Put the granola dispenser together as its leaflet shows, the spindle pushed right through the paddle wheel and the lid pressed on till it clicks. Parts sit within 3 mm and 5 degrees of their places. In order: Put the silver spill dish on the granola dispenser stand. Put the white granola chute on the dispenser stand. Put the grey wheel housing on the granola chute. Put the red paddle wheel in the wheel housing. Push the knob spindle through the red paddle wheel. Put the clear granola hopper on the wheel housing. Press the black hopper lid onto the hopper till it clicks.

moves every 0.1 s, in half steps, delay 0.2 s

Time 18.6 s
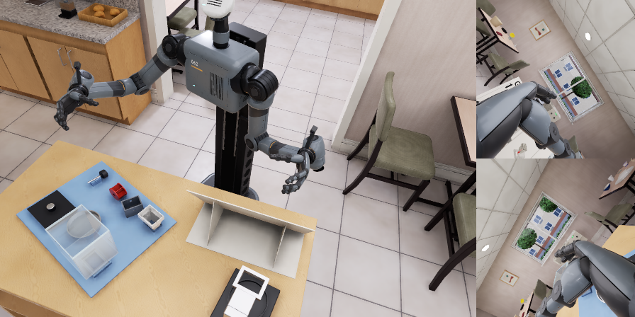C546 R376680467570493429430507429096t517487622i529606624m506607625r482607621e395730584 L546692421406486468468498595096t517513622i529394623m506393625r482393621e537748517

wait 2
Rr501490501
Rr504458495
Rr505436468
Rr504446448
Rr501474452
hold
Rr500500492
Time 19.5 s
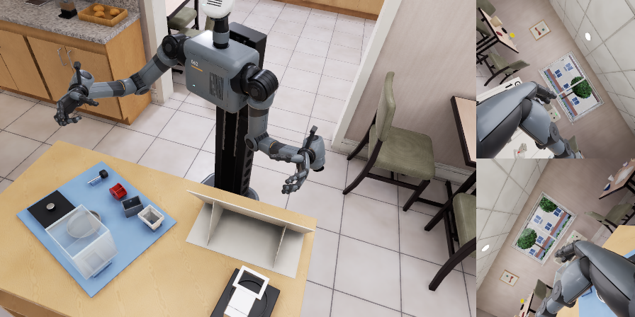C546 R376680467570493429430507429096t517487622i529606624m506607625r487553606e395730584 L546692421406486468468498595096t517513622i529394623m506393625r482393621e537748517

Rr500500497
R500498500
R501492498497500495500
R502484494493498486500e499500496
R503474488490498475500e496496493
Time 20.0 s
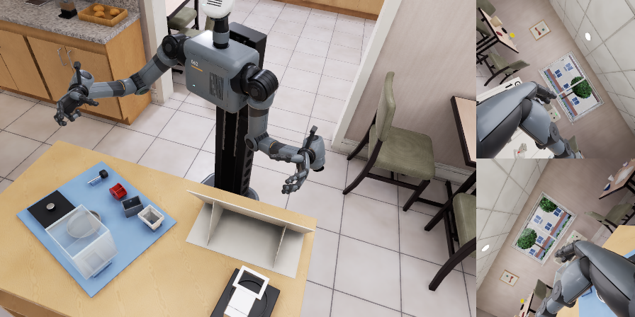C546 R376680467570493429430507429096t517487622i529606624m506607625r487540567e395730584 L546692421406486468468498595096t517513622i529394623m506393625r482393621e537748517

R500464485488498466500e495496488
R496458483484496457500e496496484
R490454481483494446500e494496482
R483454477484494436500e495496478
R474460473484492426500e494494476
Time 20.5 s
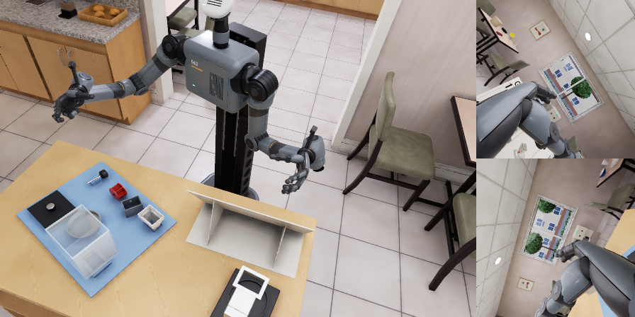C546 R375671464567468433435518426096t517487622i529606623m506607625r487540567e394729581 L546692421406486468468498595096t517513622i529394623m506393625r482393621e537748517

R463470466487492416500e492492473
R453486457491492407500e493492471
R447508449495492400500e493490469
R445536440501492393500e493488469
R448568431508494389500
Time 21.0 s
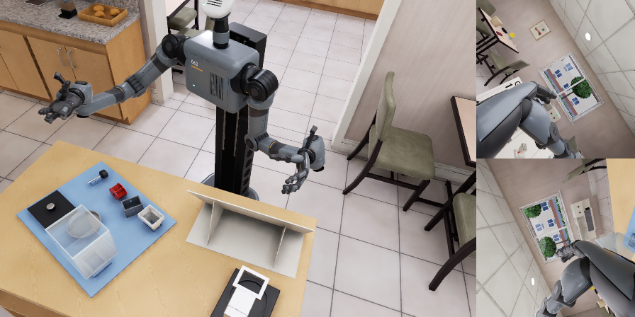C546 R366661456530422444464545418096t517487622i529606623m506607625r487540567e393727575 L546692421406486468468498595096t517513622i529394623m506393625r482393621e537748517

R456600424516496384500
R473630423522500384500e490484468
R492660428530504384500e492484467
R516678440536504385500e491480471
R527674459537506390500e488476476
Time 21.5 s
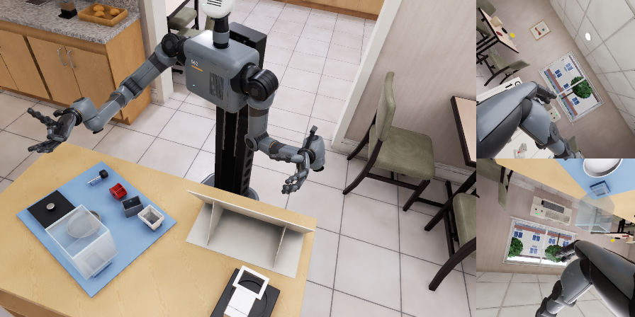C546 R350682437451438439525557422096t517487622i529606623m506607625r487540566e391724566 L546692421406486468468498595096t517513622i529394623m506393625r482393621e537748517

R526652480528506394500e486478482
R519624492516508397500e484478490
R516600500510512399500e483478494
R520584503507516403500e485478494
R526574505507516409500e487480495
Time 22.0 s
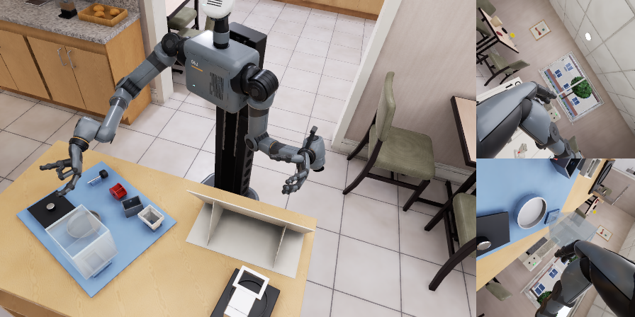C546 R354728427426523437567524430096t517487622i529606623m506607625r487540566e389719560 L546692421406486468468498595096t517513622i529394623m506393625r482393621e537748517

R530562506508518413500e487480495
R529550508508518420500e489482495
R525538508508518428500e491484496
R525530508509516434500e491486496
R523524506509516442500e493490496
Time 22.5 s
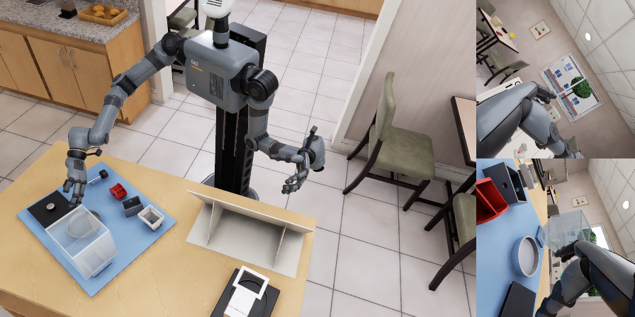C546 R362749429460577450553475419096t517487622i529606623m506607625r487540566e386715558 L546692421406486468468498595096t517513622i529394623m506393625r482393621e537748517

R519516505507514450500e495490497
R515510504506512460500e496492499
R512506503504510468500e496494499
R510504503504506478500e498496499
R504502501501504488500e498496499
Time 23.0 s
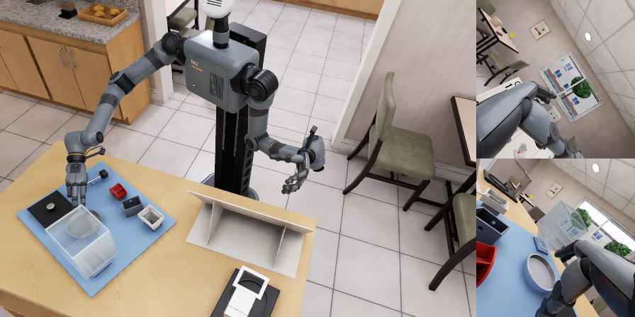C546 R369756431498591459523460411096t517487622i529606623m506607625r487540566e384712558 L546692421406486468468498595096t517513622i529394623m506393625r482393621e537748517

R502500501502502494500
R500500500501500498500
hold
hold
R500502500t500502501i500499501m500498500
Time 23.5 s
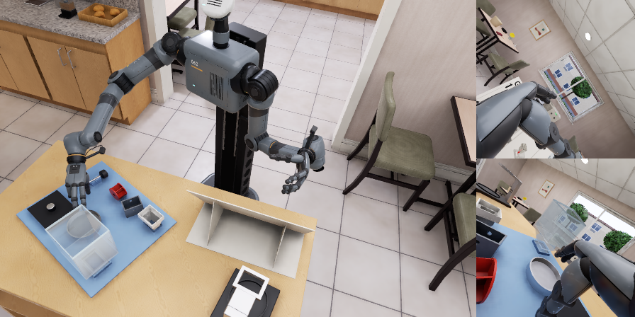C546 R371756431507591460515460410096t517487622i529606623m506607625r487540566e384711557 L546692421406486468468498595096t517513622i529394623m506393625r482393621e537748517

R501504498t500507502i499493501m500493500
R501506498t500511502i499489501m500488500
R499506498t500510501i499486501m500488500
R499504498t500512500i499488500m500488500
R501504498t500510500i499488500m500488500
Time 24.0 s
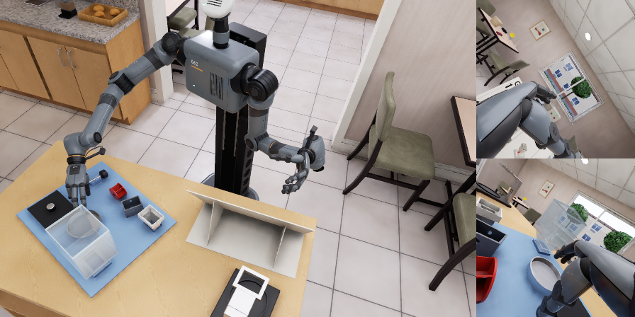C546 R371757431507591460515459410090t517493624i528599625m506601625r487540566e384711557 L546692421406486468468498595096t517513622i529394623m506393625r482393621e537748517

R501506498502502501500t500510500i499489500m500488500
R499506498t500512500i499488500m500488500
R499508498t500511500i499488500m500488500
R501514496t500510500i499488500m500488500
R502528494t500509500i499488500m500488500
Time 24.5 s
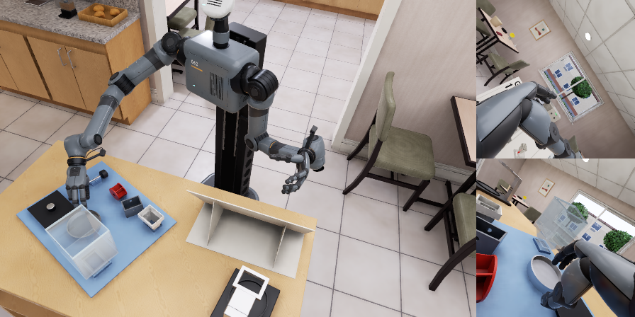C546 R371759430506592461515460409056t517509624i527580625m506582625r487540566e385712556 L546692421406486468468498595096t517513622i529394623m506393625r482393621e537748517

R500538492t500509500i499494500m500488500
R500538492t500510500i499494500m500495500
R502528494t500504500i499494500m500495500
R501516496t500505500m500495500
Rt500505500i499493500
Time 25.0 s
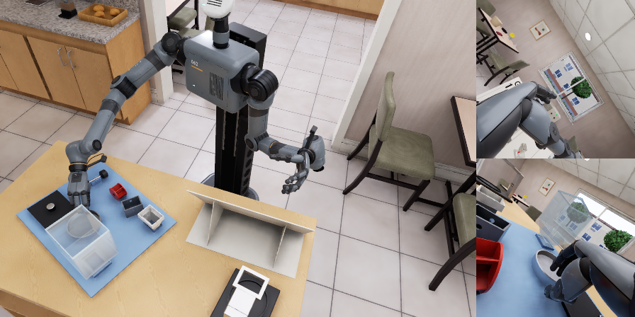C546 R371765429507592461515460410027t517522624i525566625m506566625r487540566e387714552 L546692421406486468468498595096t517513622i529394623m506393625r482393621e537748517

R500504500t500506500i499494500m500494500
Rt500506500i499493500m500494500
Rt500506500i499493500m500494500
Rt499506499i500498499m500494499
Rt500506500m500500499
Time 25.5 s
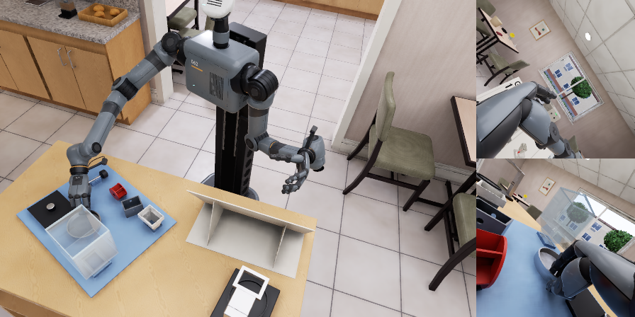C546 R371769428506592461515460410010t517531624i524557625m506558625r487540566e389714551 L546692421406486468468498595096t517513622i529394623m506393625r482393621e537748517

Rt500502499i500498499m500499499
Rt502514495i499489497m500493497r500500499
Rt503526489i498481494m500486493r500500497
R500496500t505534483i498478490m500482490
R500480500r500500497
